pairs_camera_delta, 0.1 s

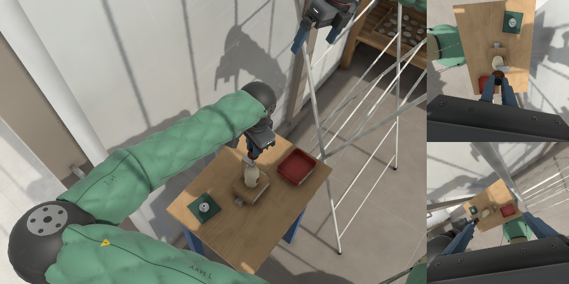R 249 -245 904, -20 56 81, 84 -33 43, 110. L 109 20 995, 6 54 84, -53 -70 48, 16. Camera 1100, -6 -54 -84

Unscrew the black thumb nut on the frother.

R: position x=+0 y=+0 z=+0 rotation rx=+0.1 ry=+0.0 rz=+0.0 | L: position x=+0 y=+0 z=+0 rotation rx=+0.2 ry=+2.2 rz=+3.4 grip=+15
